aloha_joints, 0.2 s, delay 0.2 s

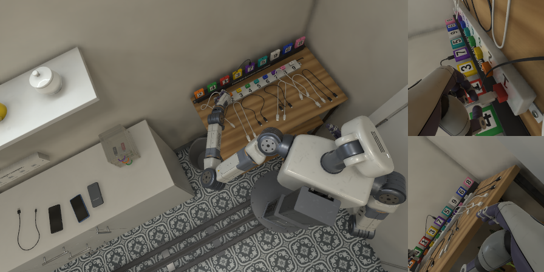R joints -25 12 -10 104 112 -45 -20, 346 -30 842, -3 100 2, 100 3 1, 96, tips 15 -12 123, 21 106 124, 4 106 125, -13 107 122, -28 104 102. L joints -51 29 45 116 73 -20 -98, 332 596 894, 54 71 -45, -79 61 0, 3, tips 17 -32 106, 19 -56 108, 6 -43 74, -10 -40 66, -21 -39 59. Torso joints 722. Base. Camera -270 212 2256, 23 25 -94, 42 -90 -13
[-0.885, 0.508, 0.783, 2.018, 1.271, -0.342, -1.706, 0.03, 0.017, -0.032, 0.106, 0.019, -0.056, 0.108, 0.006, -0.043, 0.074, -0.010, -0.040, 0.066, -0.021, -0.039, 0.059, -0.434, 0.208, -0.170, 1.810, 1.960, -0.778, -0.349, 1.00, 0.015, -0.012, 0.123, 0.021, 0.106, 0.124, 0.004, 0.106, 0.125, -0.013, 0.107, 0.122, -0.028, 0.104, 0.102, 0.722, 0.000, 0.000, 0.000]

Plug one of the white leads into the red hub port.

[-0.895, 0.524, 0.759, 1.985, 1.325, -0.303, -1.758, 0.00, 0.018, -0.040, 0.102, 0.020, -0.048, 0.103, 0.006, -0.043, 0.072, -0.010, -0.041, 0.064, -0.021, -0.039, 0.057, -0.432, 0.208, -0.174, 1.811, 1.956, -0.774, -0.346, 1.00, 0.015, -0.012, 0.123, 0.021, 0.106, 0.124, 0.004, 0.106, 0.125, -0.013, 0.107, 0.122, -0.028, 0.104, 0.102, 0.722, 0.000, 0.000, 0.000]
